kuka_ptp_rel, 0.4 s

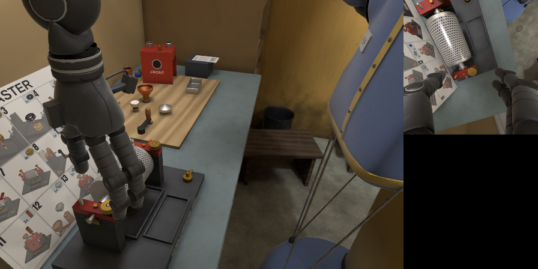R joints 117 -16 -105 83 -70 28 41, 625 372 986, 1 -1 -100, -86 51 -1, 108, tips 0 -68 181, 15 63 183, -15 62 183. Torso joints 605. Camera 420 673 1293, 13 -83 -55, -98 -18 3

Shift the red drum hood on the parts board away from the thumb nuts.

PTP_REL {A1 2.61, A2 6.91, A3 -0.59, A4 6.64, A5 0.91, A6 0.86, A7 -3.26}
GRIP(145.8)
SET_thumb({thumb_x 0.0, thumb_y -2.2, thumb_z -0.5})
SET_index({index_x 0.0, index_y 4.4, index_z -1.0})
SET_middle({middle_x 0.0, middle_y 4.9, middle_z -1.1})
